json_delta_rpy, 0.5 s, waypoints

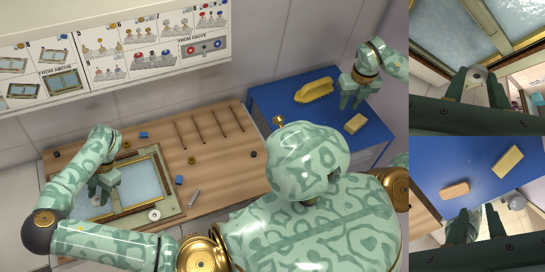R 400 -366 1060, 0 0 -100, -25 -97 0, 28. L 421 428 942, -22 32 -92, -80 -60 -2, 34. Base. Camera -158 325 1938, 55 -21 -81, -35 -94 1

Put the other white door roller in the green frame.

{"right": {"position": {"x": -0.1, "y": 0.0, "z": -0.2}}, "left": {"position": {"x": -76.2, "y": 54.5, "z": -17.8}, "rotation": {"roll": -1.4, "pitch": 0.1, "yaw": 33.3}, "grip": 0.00}, "base": {"forward": 0.0, "left": 0.1, "turn_left": 0.0}}
